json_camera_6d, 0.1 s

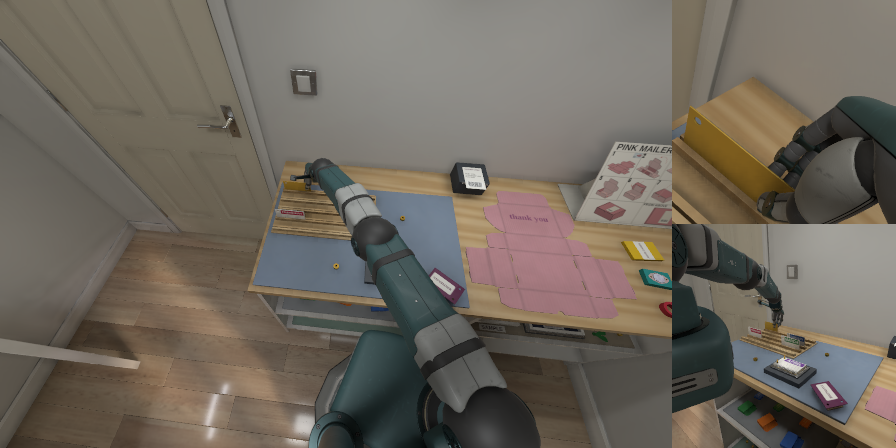R -115 -156 1057, -26 53 81, -5 -84 54, 9, tips 15 35 124, 21 60 125, 4 58 125. Base. Head 26 57. Camera 875, 0 -54 -84
{"arm": {"position": [-0.115, -0.156, 1.057], "rotation": [-0.965, -0.101, -0.243, -0.048, -0.842, 0.538], "gripper": 0.009, "thumb": [0.015, 0.035, 0.124], "index": [0.021, 0.060, 0.125], "middle": [0.004, 0.058, 0.125]}, "base": [0.000, 0.000, 0.000], "head": [0.456, 1.001]}

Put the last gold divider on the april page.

{"arm": {"position": [-0.115, -0.156, 1.056], "rotation": [-0.965, -0.101, -0.243, -0.048, -0.842, 0.538], "gripper": 0.003, "thumb": [0.015, 0.037, 0.124], "index": [0.021, 0.057, 0.125], "middle": [0.004, 0.054, 0.125]}, "base": [0.000, 0.000, 0.000], "head": [0.454, 1.000]}
